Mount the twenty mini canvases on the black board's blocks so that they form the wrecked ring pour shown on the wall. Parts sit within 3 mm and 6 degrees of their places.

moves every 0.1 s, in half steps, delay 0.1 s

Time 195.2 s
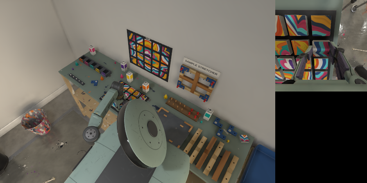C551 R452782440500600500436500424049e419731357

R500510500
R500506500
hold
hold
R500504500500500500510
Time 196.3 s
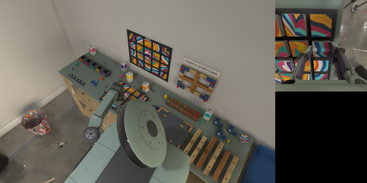C551 R452784440500600500436500424052e419733357

R503472499
R509450493500496500500
R522438483500492500510
R547452465500486500500
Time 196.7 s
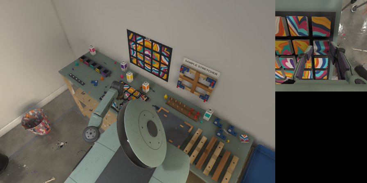C551 R453778440500600500436500423052e419730357

R568476450500480500500
R582492441500472500500e501476481
R591498436498468499500e502472484
R595502437499470497500e507472494
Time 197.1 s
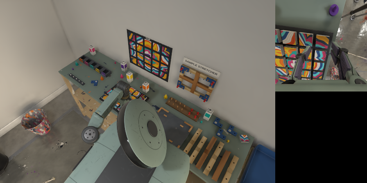C551 R466771430499600501448500414062e420724353

R596502440499470497500
R596502440498468499500
R598500440498468499500
R600500441499468497500e517480533
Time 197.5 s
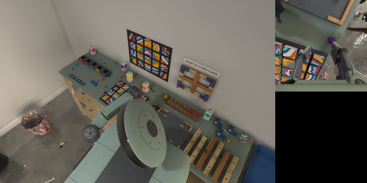C551 R485771417499600500469500405062e422717354

R601502444499468497500e519490549
R602502446499468497500e524500568
R603500449501468498500e534498581
R605500450501468498500e542502593
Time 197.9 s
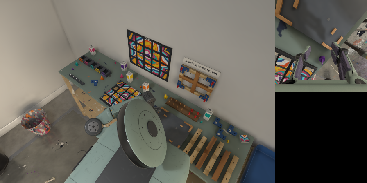C551 R506771405499600500491500400062e426713363

R602502455498470499500e555502602
R604502456498470499500e569496606
R606500457499470497500e586502608
R607500459499470497500e598512609
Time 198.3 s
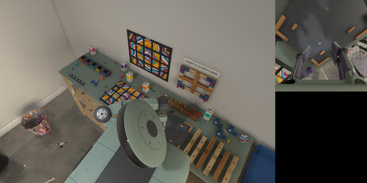C551 R528772395499600500514500401062e439712384

R608500462499468497500e613512604
R607500466501468498500e620502588
R609500465501468498500e630504579
R611502467501468498500e634512568
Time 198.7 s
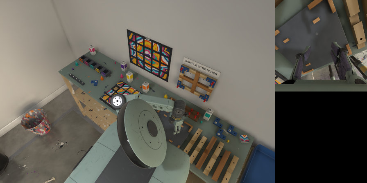C551 R553771386499600500539501408062e469713409

R610502469499470497500e633510550
R608500473499470497500e626496530
R609500475501468498500e628508524
R611500476500468500500e627504513
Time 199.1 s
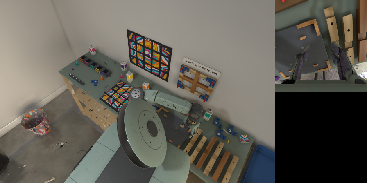C551 R573772380500600500556500417062e490713416

R612502479500468500500e620500501
R613500483501468498500e616514497
R610500484502470496500e610518491
R614500486501470498500e605506480
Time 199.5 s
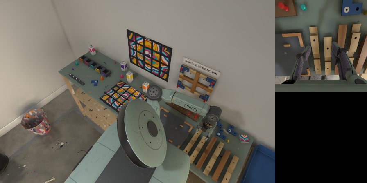C551 R597772375499600500574501433062e517715417

R612500490501470498500
R614500490501468498500
R613500494501468498500
R612500496501468498500
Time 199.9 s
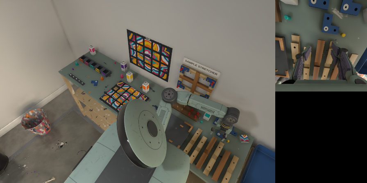C551 R623772372499600500589501454062e545715408

R613500498502470496500
R612500500502470496500
R611500502501470498500
R611502504501470498500
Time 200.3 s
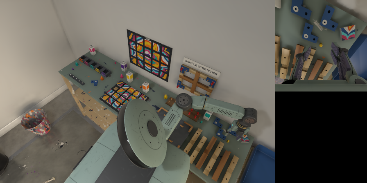C551 R644772371499600500596501472062e559716399

R603504507502472496500
R577516508502480496500
R551528508502488496500
R523540507501494498500
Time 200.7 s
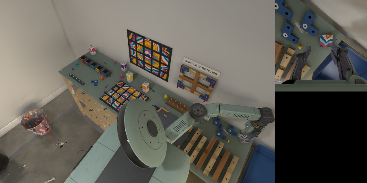C551 R666774371499600499600501492062e578723382

R509542506
R503532503
R501518503
hold
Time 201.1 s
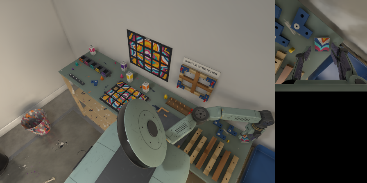C551 R668781371500600499600500494062e579726382

hold
hold
R500508500
R500516500500502500500
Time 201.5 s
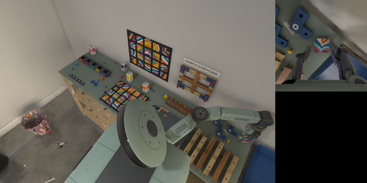C551 R668782371500600500600500494062e578726382

R500520500
R500518500
R500514500
R500508500500500500480
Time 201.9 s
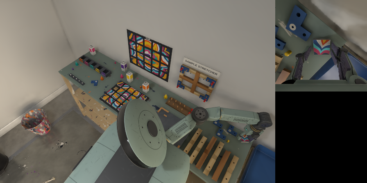C551 R668786371500600500600500493062e578727383

R500504500
hold
R500502500
hold
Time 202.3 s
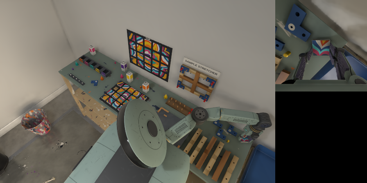C551 R668786371500600500600500493050e578728383

hold
R500500500500500500492
hold
hold
R499488497
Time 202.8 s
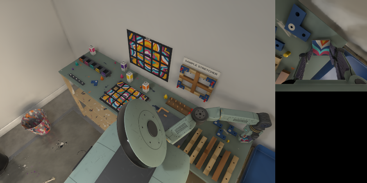C551 R668786371500600500600500493049e578728383

R497474492
R484446476
R468428461
R446420458
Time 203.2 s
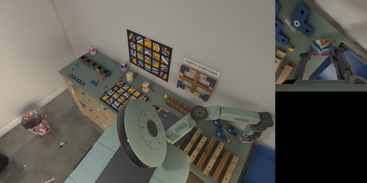C551 R666779368500600500600500493049e577725383

R430424469
R423424492
R427424514
R449440518
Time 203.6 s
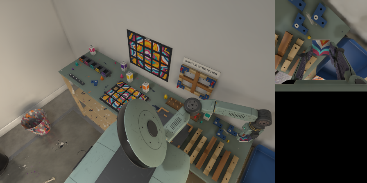C551 R652762364501600500600499493049e567713390

R473460513
R491492507
R498512504
R499518502
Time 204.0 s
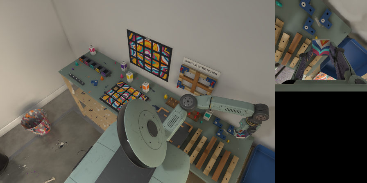C551 R646756366500600500600500493049e561709394

R500512500
hold
hold
hold
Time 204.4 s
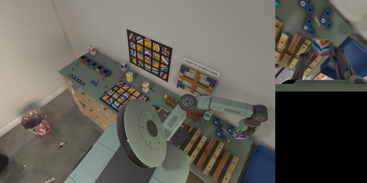C551 R646758366500600500600500493049e561710394

B501503503
B502511512
B503520523
B504528531
B504530533
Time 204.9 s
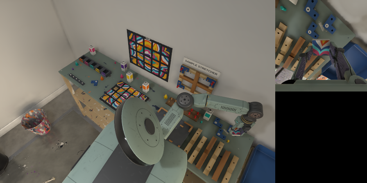C551 R640758374499600500600501496049e554710400

B504527530
B503520523
B502509510
R503502497502500501500
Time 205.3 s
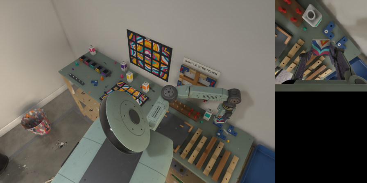C551 R623758396500600499600500505049e535710414

hold
hold
hold
hold
